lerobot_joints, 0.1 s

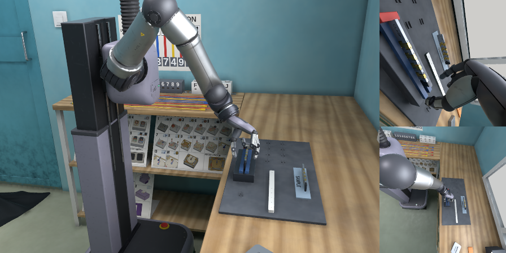R joints 143 23 11 127 -130 -45 99, 471 -219 79, 2 -42 -91, 100 4 0, 29, tips 13 11 105, 14 69 106, 5 36 62, -8 34 55. Torso joints 686. Base. Camera 565 -1156 537, -25 90 -37, 97 26 -3
{"j1.pos": 143.0, "j2.pos": 22.9, "j3.pos": 11.1, "j4.pos": 127.2, "j5.pos": -129.8, "j6.pos": -45.2, "j7.pos": 99.1, "grip.pos": 36, "thumb_x.pos": 12.8, "thumb_y.pos": 10.5, "thumb_z.pos": 104.8, "index_x.pos": 13.6, "index_y.pos": 68.8, "index_z.pos": 105.9, "middle_x.pos": 5.5, "middle_y.pos": 36.3, "middle_z.pos": 61.9, "ring_x.pos": -8.4, "ring_y.pos": 33.9, "ring_z.pos": 55.5, "t1.pos": 686.2, "forward.pos": 0.0, "left.pos": 0.0, "turn_left.pos": 0.0}

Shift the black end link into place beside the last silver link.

{"j1.pos": 152.0, "j2.pos": 20.4, "j3.pos": 10.0, "j4.pos": 129.5, "j5.pos": -121.1, "j6.pos": -41.4, "j7.pos": 93.2, "grip.pos": 50, "thumb_x.pos": 13.0, "thumb_y.pos": 3.7, "thumb_z.pos": 104.7, "index_x.pos": 13.4, "index_y.pos": 75.1, "index_z.pos": 105.6, "middle_x.pos": 5.5, "middle_y.pos": 36.4, "middle_z.pos": 62.1, "ring_x.pos": -8.4, "ring_y.pos": 34.0, "ring_z.pos": 55.8, "t1.pos": 686.9, "forward.pos": 0.0, "left.pos": 0.0, "turn_left.pos": 0.0}
